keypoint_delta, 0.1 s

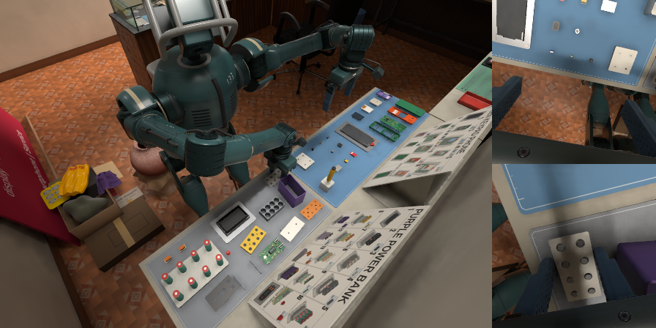R 115 760 535, 1 100 1, 66 0 -75, 44. L 308 544 691, 0 100 0, -75 0 -66, 110. Base. Camera 778, 0 79 61, 100 0 0

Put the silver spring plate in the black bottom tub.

R500500500507500492493500508 B500500500
